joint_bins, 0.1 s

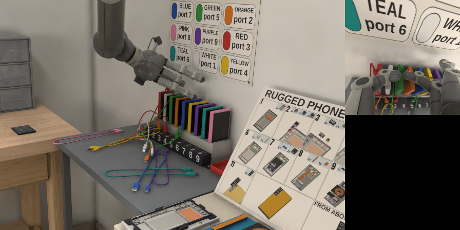R joints 33 65 42 100 57 -65 45, 812 -117 194, 74 -40 -54, -38 -91 16, 4, tips 0 -16 159, 30 101 174, 0 11 161, -30 96 176. Torso joints 916. Base. Camera -263 -810 473, 80 53 -29, 56 -83 4

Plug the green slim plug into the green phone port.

128 128 128 128 128 128 128 0 128 128 128 128 128 128 128 128 128 128 128 128 128 128 128 128
